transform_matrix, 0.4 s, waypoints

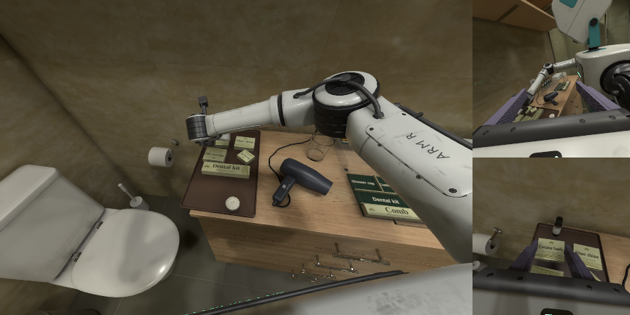R 668 -27 61, 70 -19 -68, -26 -97 0, 69. L 249 255 383, 18 -98 -7, -98 -18 -9, 128. Base. Camera 148 -13 488, 66 -11 -74, -17 -99 0
right matrix: 0.661 -0.257 0.705 0.668 -0.175 -0.966 -0.188 -0.027 0.729 0.001 -0.684 0.061; gripper: 0.069
left matrix: -0.076 -0.980 0.182 0.249 -0.084 -0.175 -0.981 0.255 0.994 -0.090 -0.069 0.383; gripper: 0.128
base: 0.000 0.000 0.000

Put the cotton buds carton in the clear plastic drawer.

right matrix: 0.661 -0.257 0.705 0.676 -0.176 -0.966 -0.187 -0.031 0.730 0.000 -0.684 0.049; gripper: 0.093
